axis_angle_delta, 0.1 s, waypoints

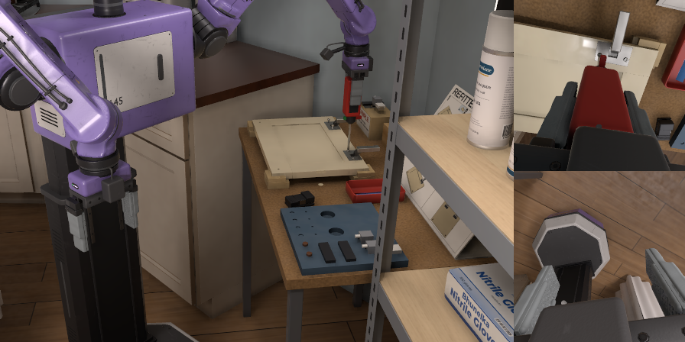R 340 -252 980, 0 0 -100, -1 -100 0, 94. L 267 619 988, 0 1 -100, 77 -64 -1, 46. Base. Camera 1145 -757 1548, -60 67 -44, 74 67 1

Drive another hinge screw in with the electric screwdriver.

right position: 0.1 0.2 0.0; rotation: -0.12 0.07 0.99 0.5
left position: 0.0 0.0 -0.8; rotation: -0.96 0.01 -0.30 1.5; gripper: 3.6
base: 0.0 0.0 0.0
